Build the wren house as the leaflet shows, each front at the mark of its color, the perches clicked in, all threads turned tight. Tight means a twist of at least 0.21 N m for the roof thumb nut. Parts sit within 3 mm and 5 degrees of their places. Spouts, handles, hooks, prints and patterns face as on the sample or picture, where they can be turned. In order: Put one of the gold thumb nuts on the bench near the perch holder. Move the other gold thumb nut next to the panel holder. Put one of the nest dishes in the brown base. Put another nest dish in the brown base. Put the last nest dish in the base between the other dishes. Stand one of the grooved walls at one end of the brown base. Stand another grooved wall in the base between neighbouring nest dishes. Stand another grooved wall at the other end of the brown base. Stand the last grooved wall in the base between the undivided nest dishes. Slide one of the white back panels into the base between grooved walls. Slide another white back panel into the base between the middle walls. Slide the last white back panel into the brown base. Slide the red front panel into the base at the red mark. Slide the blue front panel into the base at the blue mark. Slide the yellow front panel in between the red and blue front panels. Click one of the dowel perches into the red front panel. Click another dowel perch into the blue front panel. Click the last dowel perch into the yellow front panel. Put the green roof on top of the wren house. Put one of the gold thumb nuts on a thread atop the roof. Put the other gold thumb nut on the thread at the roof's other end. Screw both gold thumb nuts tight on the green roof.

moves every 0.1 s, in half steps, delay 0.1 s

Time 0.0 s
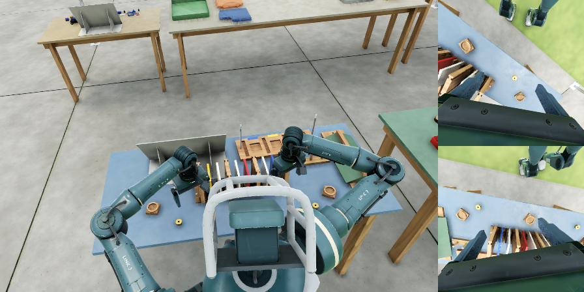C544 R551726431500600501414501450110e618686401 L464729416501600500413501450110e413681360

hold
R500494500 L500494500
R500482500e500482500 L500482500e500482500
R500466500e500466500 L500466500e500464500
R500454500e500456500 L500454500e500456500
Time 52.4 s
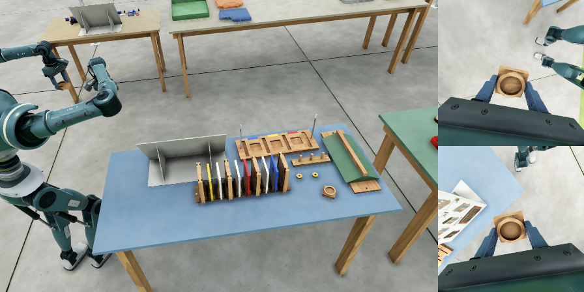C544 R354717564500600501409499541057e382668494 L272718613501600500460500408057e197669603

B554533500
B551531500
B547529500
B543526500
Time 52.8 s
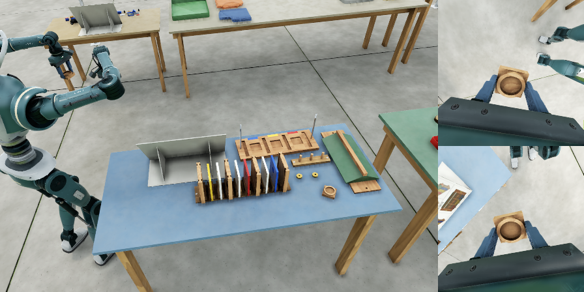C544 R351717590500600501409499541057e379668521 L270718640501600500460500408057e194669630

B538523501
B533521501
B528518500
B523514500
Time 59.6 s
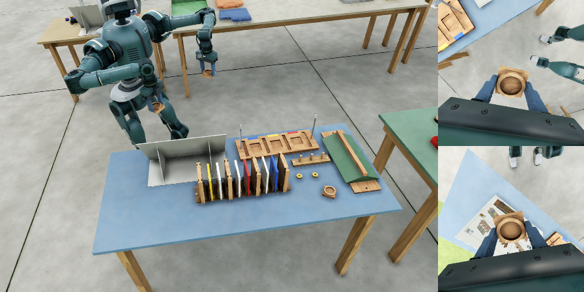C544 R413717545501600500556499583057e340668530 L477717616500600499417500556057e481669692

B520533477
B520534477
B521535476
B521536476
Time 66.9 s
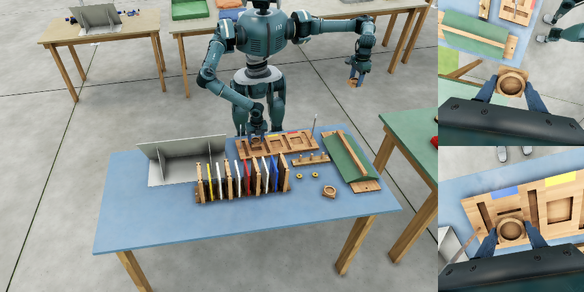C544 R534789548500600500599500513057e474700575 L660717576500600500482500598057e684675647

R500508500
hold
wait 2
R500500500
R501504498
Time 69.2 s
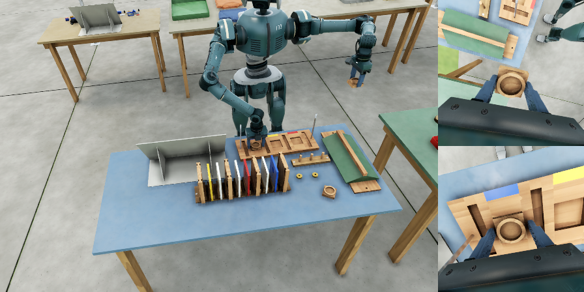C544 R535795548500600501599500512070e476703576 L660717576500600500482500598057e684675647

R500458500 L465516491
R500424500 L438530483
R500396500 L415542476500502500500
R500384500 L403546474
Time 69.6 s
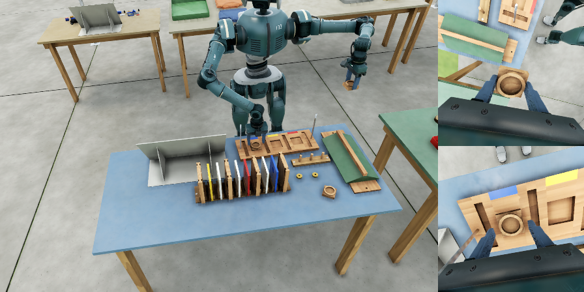C544 R535783548501600500599499513070e472695575 L650722573500600500482500598057e682675639

R497382500 L399548472499502502500e472506432
R494384500 L399548472499502502500e466504430
R484392500 L399548472
R455412500 L399548472500502500500
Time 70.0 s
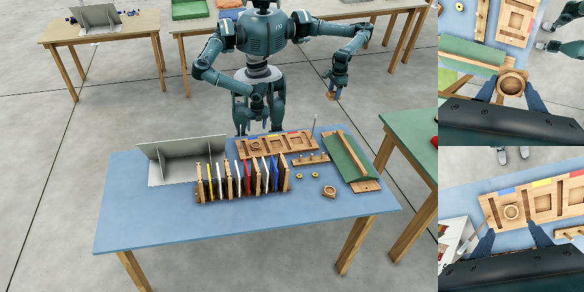C544 R534757548501600500599499513070e465682576 L628733567500600500484500599057e675677623

R425434498 L401548474
R403448498 L403550474499502502500
R392454498 L411554475
R389458499e422482562 L425564479
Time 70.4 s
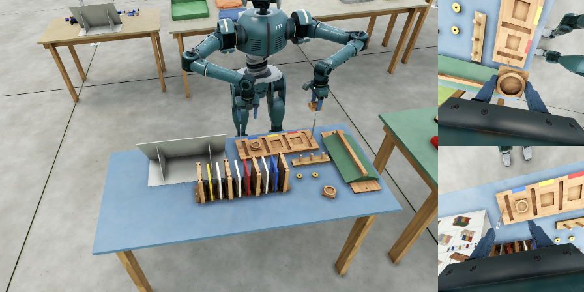C544 R516742548501600500599499513070e449677585 L606744561500600500485500599057e662683608

R388458497499500502500e430482564 L439574484500502500500
R389458499 L457584489
R389460499 L470596492
R399462499 L484604497e475544492
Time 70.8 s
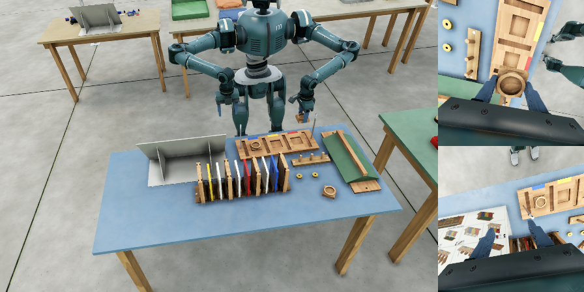C544 R492733548501600499599499513070e435675600 L594762558500600501486499599057e652692601

R412466500 L496608499499500502500
R435476499 L500600500
R459486498 L500586500
R480492498 L500562500
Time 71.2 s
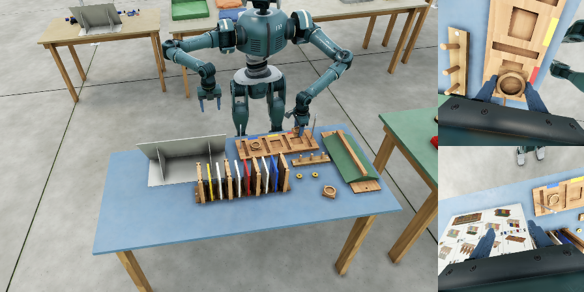C544 R475727548501600500599499513070e429675608 L592784557499600500486500599057e647702601

R491496498 L502538501
L502518501
R500500500 L501506498
hold
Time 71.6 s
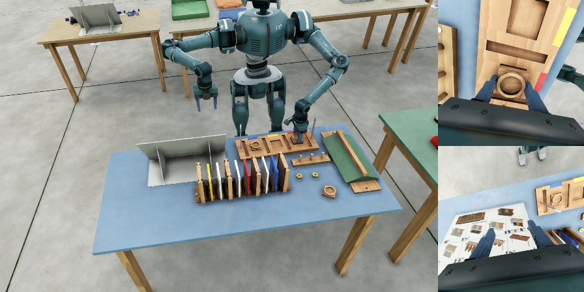C544 R473726548501600500599499513070e429675608 L593792557499600500485500599057e646705601

L499500502
L499500502
hold
hold
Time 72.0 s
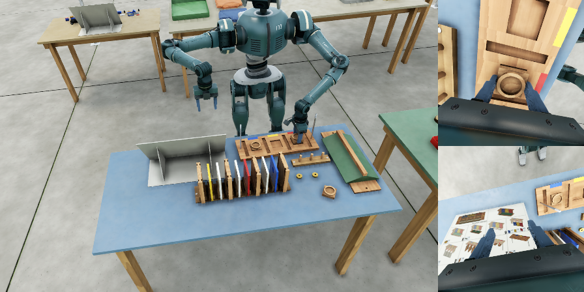C544 R473726548501600500599499513070e429675608 L593792557499600500485500599057e646705601

L500502500
L500506500
L499508502
L499508502
L500508500
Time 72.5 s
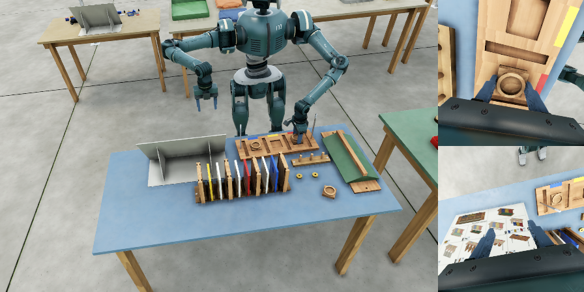C544 R473726548501600500599499513070e429675608 L592793557499600500486500599057e645706601

L500510500
L500510500
L500510500
L500506500
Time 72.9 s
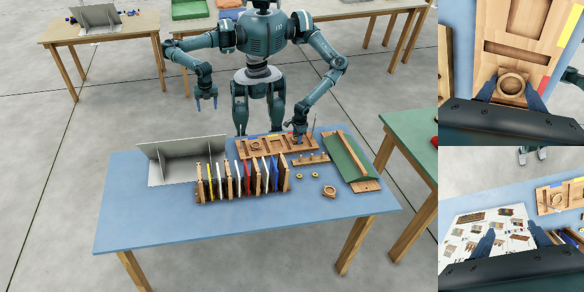C544 R473726548501600500599499513070e429675608 L592796557499600500485500599057e645707601

hold
hold
L500500500500500500513
hold
hold
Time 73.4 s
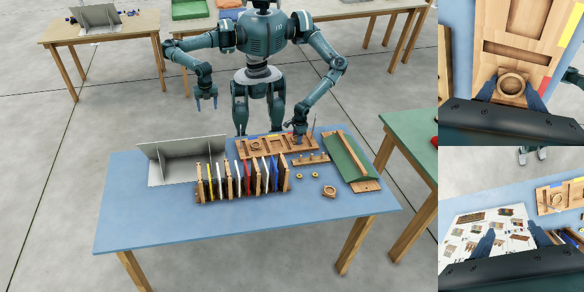C544 R473726548501600500599499513070e429675608 L592796557499600500485500599063e645707601

hold
L500490500
L500472500
L500442500
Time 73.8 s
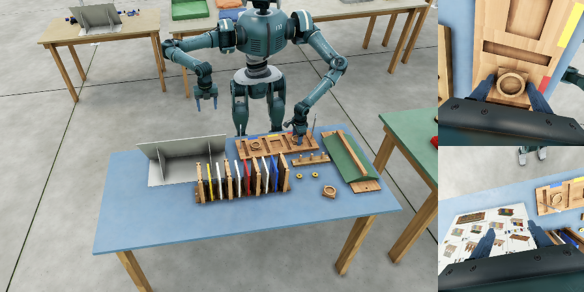C544 R473726548501600500599499513070e429675608 L592795557499600500486500599070e645707601

L500410500
L507398501
L517402502
L533418502500500497508
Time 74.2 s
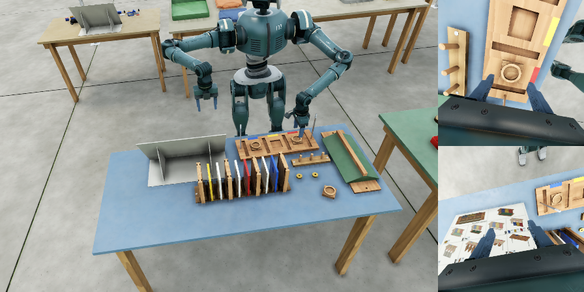C544 R473726548501600500599499513070e429675608 L593775558499600499486500599070e652696602

L550434504501500493500
L571458510504498490500
L590478513503496487500
L606494513505496486500
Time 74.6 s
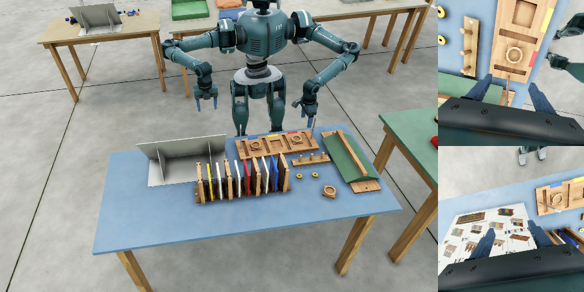C544 R473726548501600500599499513070e429675608 L604763559504600500485500599078e658690606

L616504514505496486500e544484541
L620508515503496484500e541482541
L621508513503496484500
L620508515503496484500
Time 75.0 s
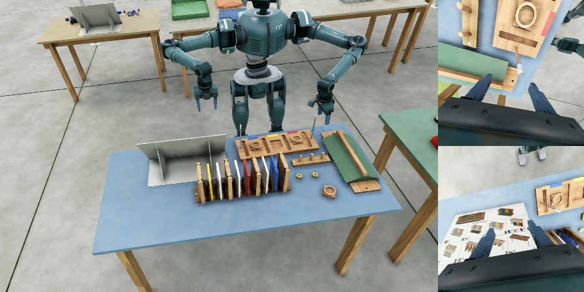C544 R473726548501600500599499513070e429675608 L629763562515599503482500598078e668686615

L620508515503498484500
L621510516503498484500
L623508515503496484500
L621508516503496484500
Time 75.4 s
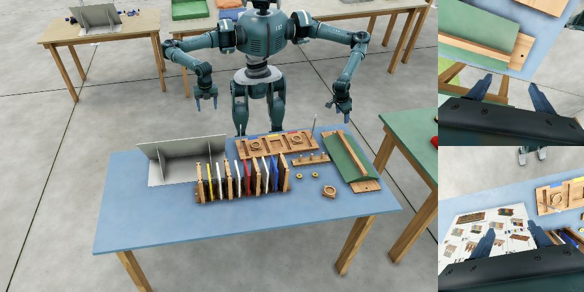C544 R473726548501600500599499513070e429675608 L659765566527596506479499598078e676685626

L621508516505496483500
L620508515505496483500
L618508514503498484500e508496518
L620508515502498486500
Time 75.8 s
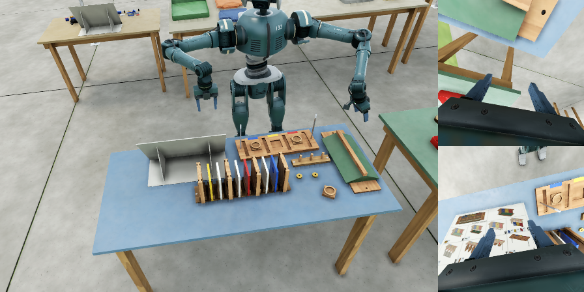C544 R473726548501600500599499513070e429675608 L685767569538592510476499597078e679685632

L620506515502496483500
L613508517503496484500
L599506512503498487500
L580506509501498490500
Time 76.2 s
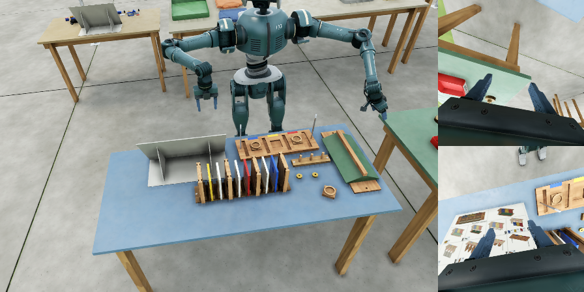C544 R473726548501600500599499513070e429675608 L711768573548587513474500596078e679687633

L551504505501498493500
L527500503
L513500501500500497500
L506500500
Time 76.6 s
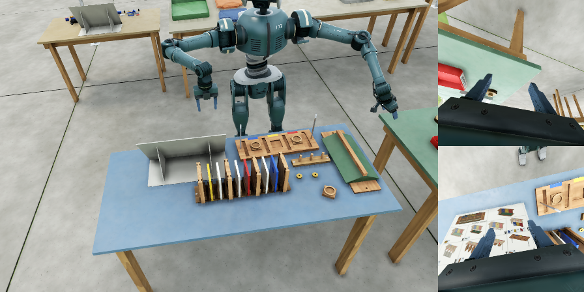C544 R473726548501600500599499513070e429675608 L722769574551585515473500596078e679688632

hold
hold
hold
B500500497
B502500489
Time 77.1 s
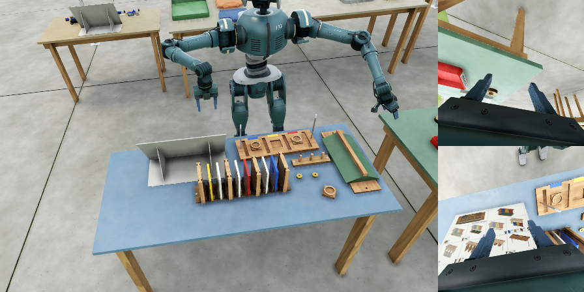C544 R473726548501600500599499513070e429675609 L722769574552584514473500596078e679689631

B504501477
B505502465
B506502455
B508503445
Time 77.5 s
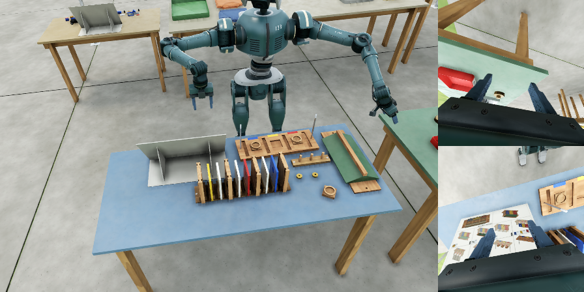C544 R464726553500600500600500505070e424675619 L715769559553584510481500598078e675689617

B510503437
B511503432
B511503427
B511503423
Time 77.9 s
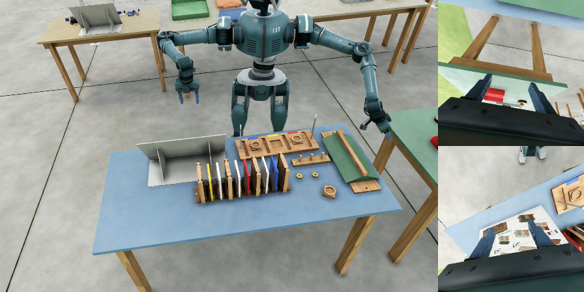C544 R445726568500600500599499485070e419675641 L692769524554584500500500600078e664689588

B511503423
B511503426
B511503430
B511503433
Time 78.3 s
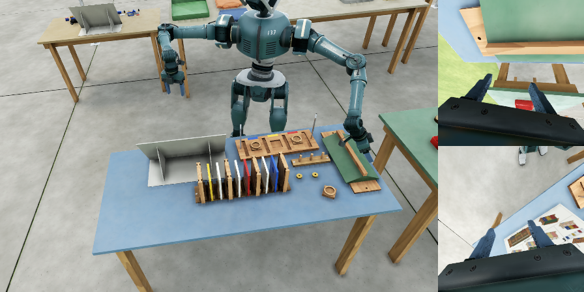C544 R426726590500600499593499463070e418675668 L656769491552584487523500597078e644689559

B509503441
B507503449
B506502460
B505501470
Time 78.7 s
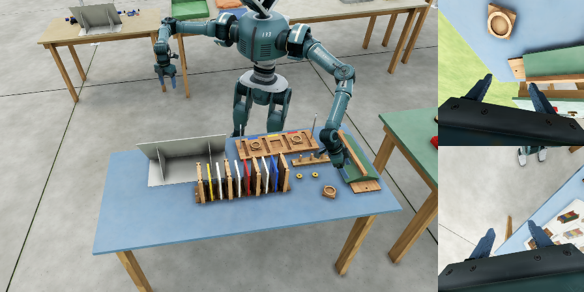C544 R416726609500600499585499447070e421675685 L626769472549584479540500592078e627689542

B503501481
hold
hold
hold
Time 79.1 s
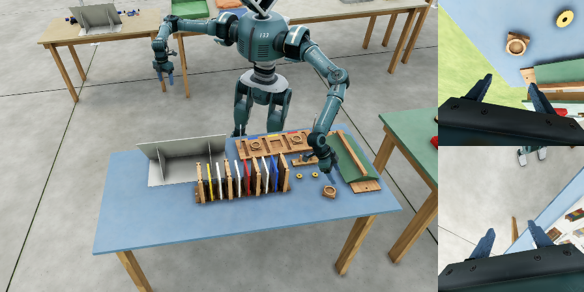C544 R414726615500600499582499443070e422675689 L617769467548584476544500590078e624689539

hold
L500502500
L500514500
L497530500
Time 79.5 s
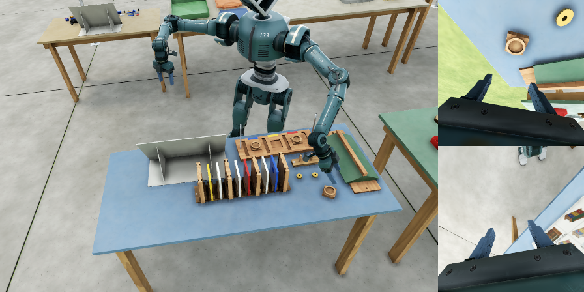C544 R414726614500600499582499443070e422675689 L617770467548584476544500590078e623689539

L494554500
L494574500500502500500
L496572502
L497558500
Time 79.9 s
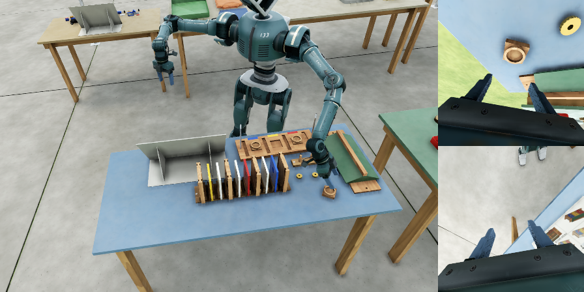C544 R414726614500600499582499443070e422675689 L616782468548584476544500590078e617697538

L500540500
L500524500
L499512502
L500506500
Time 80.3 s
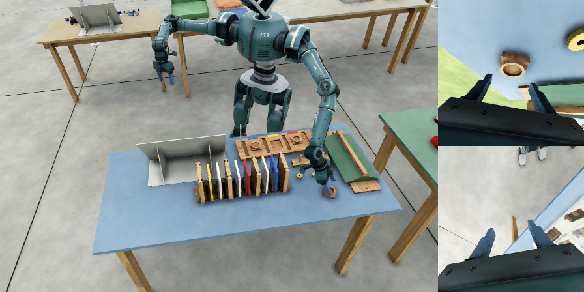C544 R414726614500600499582499443070e422675689 L616790468548584476544500590078e613701538

hold
hold
hold
L501514498
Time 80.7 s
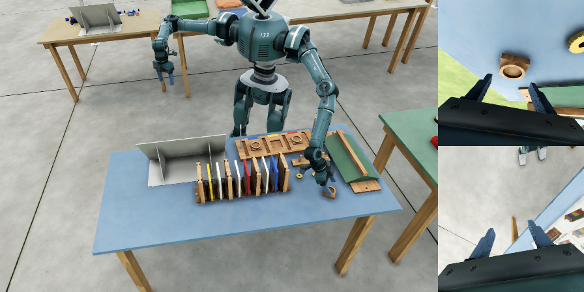C544 R414726614500600499582499443070e422675689 L616791468548584476545500590078e613701538

L503528497499498502500
L503534497
L501528498
L500518500
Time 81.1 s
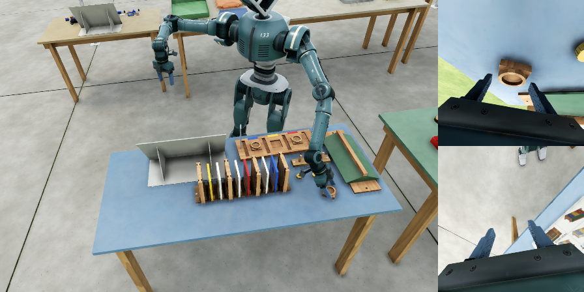C544 R414726614500600499582500443070e422675689 L617797467548584476544501590078e609707539

L500508500
hold
hold
hold
L500500500500500500460
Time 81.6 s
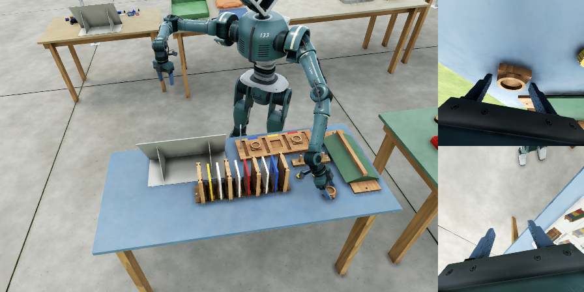C544 R414726614500600499582499443070e422675689 L617798467548584476544501590078e608708539

L500500500500500500460
L500500500500500500460
L500500500500500500460
L500500500500500500460
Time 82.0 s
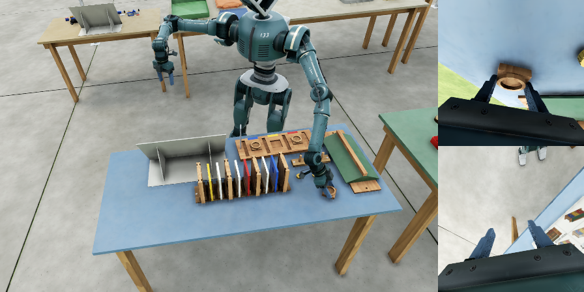C544 R414726614500600499582499443070e422675689 L617798467548584476544501590057e608708539

L500500500500500500490
L500490500500500500490
L500470500500500500490
L500442500
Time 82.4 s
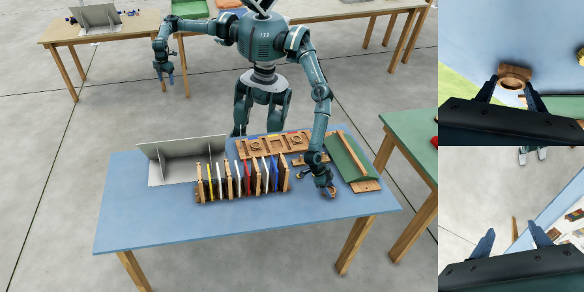C544 R414726614500600499582499443070e422675689 L617795467548584476544501590057e610705539

L497416503
L492406515
L483414528501498498500
L473432546501492498500
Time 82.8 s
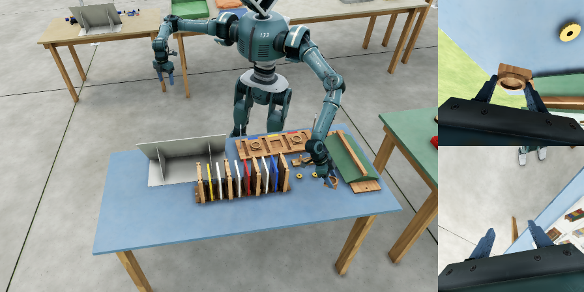C544 R414726614500600499582499443070e422675689 L615776470548584476544501590057e622692539

L464454562500484500500
L454472577500480500500
L446488591500480500500
L440496602503478500500e498492499
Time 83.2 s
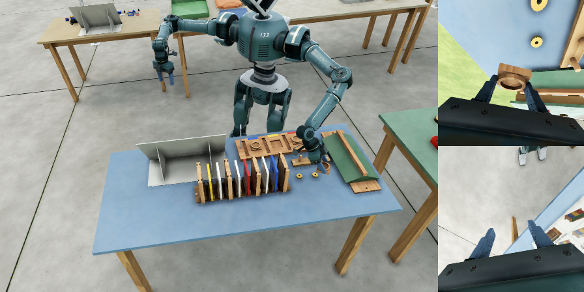C544 R414726614500600499582500443070e422675689 L605769487551584482532501595057e628687541

L439500603503478500500e487498494
L436502606500478500500e483504493
L436504606502478501500e477504490
L437502607503478500500e472510489
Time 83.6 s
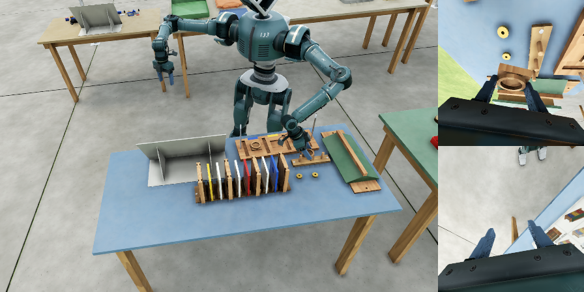C544 R414726614500600499582500443070e422674689 L591769510553584491516501599057e625687540

L437502605503480500500
L437502605500480500500
L437502605500478500500
L440506602503478500500
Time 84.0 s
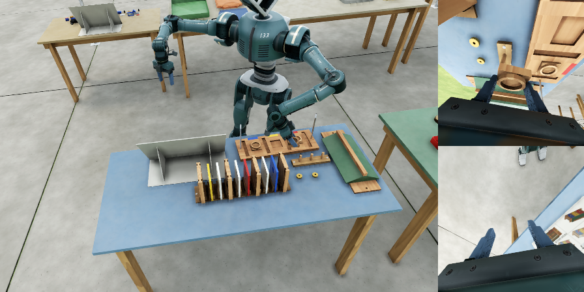C544 R414726614500600499582500443070e422675689 L578769532554584499500501600057e617691537

L442514596503478500500
L453528581502482501500
L463548563502488501500
L474564541500492500500e458536503
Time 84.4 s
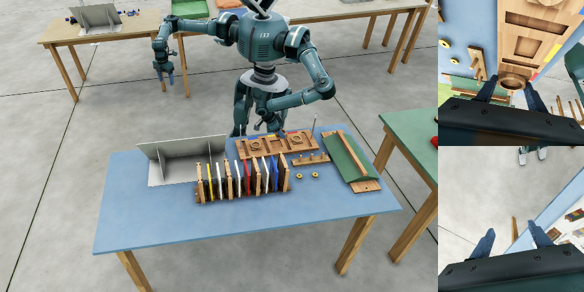C544 R414726614500600499582500443070e422675689 L567775551554584507487499599057e606698536

L486572522e466534505
L494566510
L499550504
L500528500
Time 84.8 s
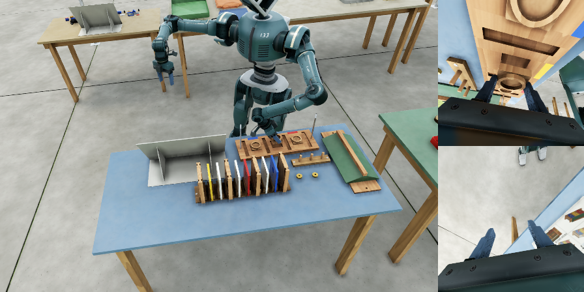C544 R414726614500600499582500443070e422675689 L565789554554584508486500599057e600705537

L500514500
hold
L500502500
hold
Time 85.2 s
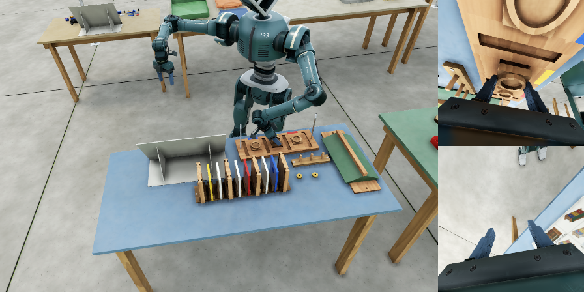C544 R414726614500600499582499443070e422675689 L565791554553584508486500599057e600706538

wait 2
L498500499
L500504497
L500508497
L501510498
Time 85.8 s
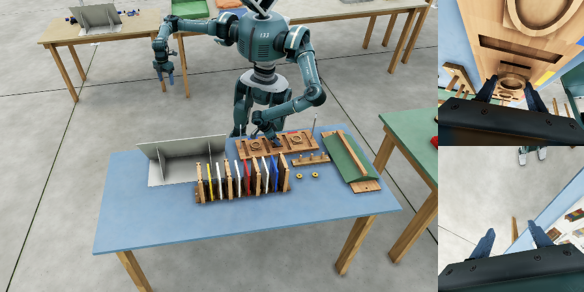C544 R414726614500600499582499443070e422675689 L565792554554584508486500599057e600707538

L500510500
L500510500
L500508500
L498510499500500503500
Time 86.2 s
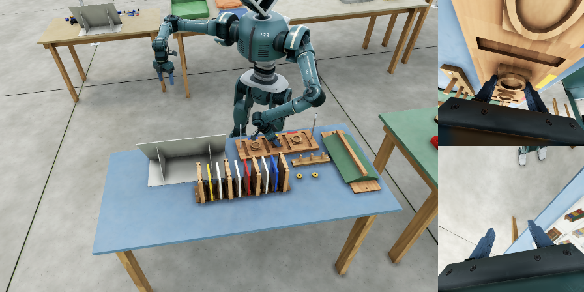C544 R414726615500600499582499443070e422675689 L565793554554584508485500599057e599708538

L498512499
L498498499502500501500
hold
hold
